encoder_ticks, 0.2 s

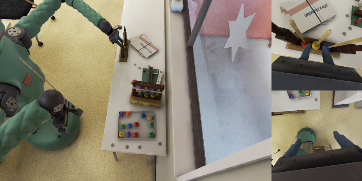R joints 7 118 20 128 128 -92 42, 470 -402 385, 0 0 -100, 0 -100 0, 110. L joints 84 70 -88 121 61 -63 49, 756 349 76, 57 -9 -82, -16 -99 0, 37. Torso joints 458. Base. Camera 731 -736 1221, 7 49 -87, 99 -10 3
2124,3389,2276,3504,3506,1001,2527,110,3006,2839,1050,3425,2739,1329,2602,37,458,0,0,2048

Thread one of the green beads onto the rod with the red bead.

2124,3389,2276,3504,3506,1002,2527,110,3005,2856,1057,3463,2735,1314,2620,37,459,0,0,2048
